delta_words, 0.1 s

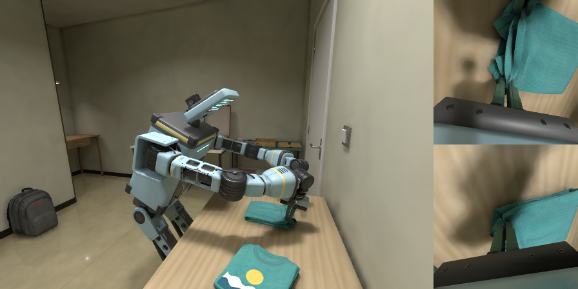R 316 519 842, -16 97 20, -92 -22 33, 4. L 357 524 970, -25 96 -7, -92 -22 33, 7. Base. Camera 1346, 0 20 98, 100 2 0

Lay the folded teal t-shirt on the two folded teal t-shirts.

R left 3 down 4 tipleft 1 close 3 L down 4 close 1
